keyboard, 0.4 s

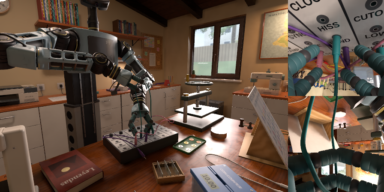R 3 92 684, 84 50 20, -23 0 97, 0, tips 19 -3 107, 19 6 110, -19 5 108, -19 -4 108. L -15 286 663, 7 77 -63, 98 5 17, 45, tips 19 32 131, 19 -30 131, -19 -28 131, -19 14 127. Base. Camera 1135, 0 18 98, 100 1 0

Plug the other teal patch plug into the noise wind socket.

R> d18 s9 L> a1 r46 w8 z3 thumb 0 -1 0 index 0 1 0 ring 0 6 -1
